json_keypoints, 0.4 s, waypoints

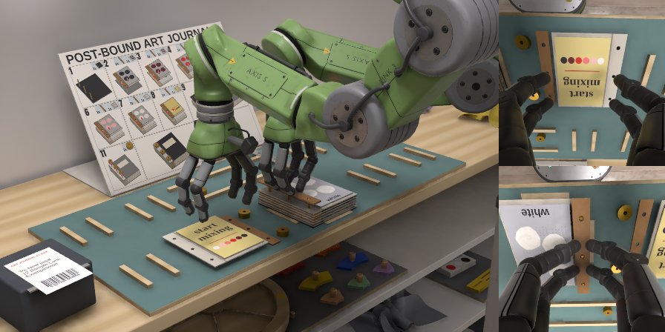R 393 44 69, 0 0 -100, 0 100 0, 4, tips 18 -8 146, 18 12 146, -18 12 146, -18 -11 146. L 397 207 86, 0 0 -100, 1 100 0, 76, tips 18 46 147, 18 -46 147, -18 -46 147, -18 46 147. Base. Camera -495 939 626, 69 -62 -38, -67 -74 -2
{"right": {"points": [393.1, 43.7, 189.4, 392.7, 31.4, 69.4, 392.8, 55.8, 69.4], "thumb": [18.2, -8.1, 145.8], "index": [18.4, 12.3, 145.9], "middle": [-18.4, 12.3, 146.0], "ring": [-18.4, -10.8, 146.2]}, "left": {"points": [397.2, 206.7, 205.6, 397.7, 254.9, 85.6, 397.1, 158.4, 85.6], "thumb": [18.3, 46.3, 146.6], "index": [18.4, -46.2, 146.6], "middle": [-18.4, -46.2, 146.8], "ring": [-18.4, 46.0, 146.7]}, "base": [0.0, 0.0, 0.000]}

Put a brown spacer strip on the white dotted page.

{"right": {"points": [393.0, 43.7, 174.9, 392.7, 33.7, 54.9, 392.8, 53.7, 54.9], "thumb": [18.2, -1.0, 142.7], "index": [18.4, -0.2, 140.9], "middle": [-18.4, 0.8, 141.1], "ring": [-18.4, 1.4, 141.0]}, "left": {"points": [397.1, 206.6, 205.6, 397.5, 255.1, 85.6, 397.0, 158.3, 85.6], "thumb": [18.2, 46.4, 146.6], "index": [18.4, -46.0, 146.6], "middle": [-18.4, -46.3, 146.8], "ring": [-18.4, 46.2, 146.7]}, "base": [0.0, -0.2, 0.000]}
